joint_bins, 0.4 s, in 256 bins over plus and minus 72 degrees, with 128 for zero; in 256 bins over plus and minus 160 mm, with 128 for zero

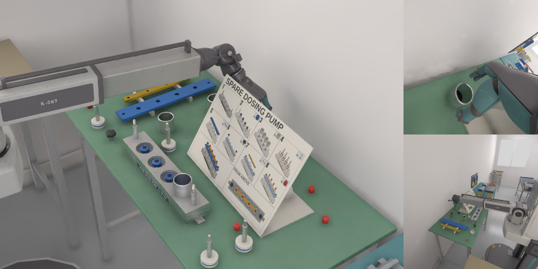R joints 0 85 302 -33 -66 65, 904 -91 83, 1 0 -100, 54 -84 1, 82, tips 15 -1 122, 24 95 122, 6 96 123, -8 31 78, -18 32 70. Torso joints 695. Base. Camera 6 -1353 1220, 38 68 -63, 87 -49 -1

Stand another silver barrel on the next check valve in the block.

128 126 129 128 129 129 186 128 135 128 128 121 129 128 121 128 128 128 128 128 128 128 128 128 128 128
